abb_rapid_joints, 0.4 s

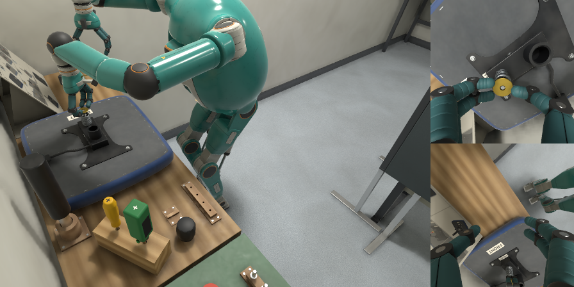R joints 86 63 -38 119 97 -112 -78, 418 -188 990, 0 0 -100, -89 46 0, 75, tips 0 -47 145, 12 46 147, -12 46 146. L joints 101 43 -66 87 -93 95 123, 532 71 905, 0 2 -100, 54 84 1, 24, tips 0 22 130, 12 -19 130, -12 -19 130. Torso joints 425. Base. Camera 552 987 1523, -38 -63 -68, -87 49 4
T_ROB_R: MoveAbsJ [86.4,63.2,-38.2,119.1,97.0,-112.3,-77.8], vmax, fine, tool0;
T_ROB_R: g_MoveTo 75.2;
T_ROB_R: Set_thumb [0.0,-46.7,145.3];
T_ROB_R: Set_index [11.5,45.6,146.5];
T_ROB_R: Set_middle [-11.5,45.6,146.2];
T_ROB_L: MoveAbsJ [100.7,42.6,-66.2,86.8,-93.2,95.5,122.6], vmax, fine, tool0;
T_ROB_L: g_MoveTo 24.0;
T_ROB_L: Set_thumb [0.0,22.2,129.6];
T_ROB_L: Set_index [11.5,-18.9,130.4];
T_ROB_L: Set_middle [-11.5,-18.8,130.5];
Set_torso [425.1];
Set_base [0.0,0.0,0.0];

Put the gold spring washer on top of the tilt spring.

T_ROB_R: g_MoveTo 75.3;
T_ROB_R: Set_thumb [0.0,-47.3,145.6];
T_ROB_R: Set_index [11.5,45.9,146.6];
T_ROB_R: Set_middle [-11.5,46.1,146.2];
T_ROB_L: MoveAbsJ [100.5,42.5,-66.3,86.7,-93.5,95.2,122.6], vmax, fine, tool0;
T_ROB_L: g_MoveTo 9.3;
T_ROB_L: Set_thumb [0.0,18.6,128.1];
T_ROB_L: Set_index [11.5,-15.9,129.2];
T_ROB_L: Set_middle [-11.5,-15.8,129.3];
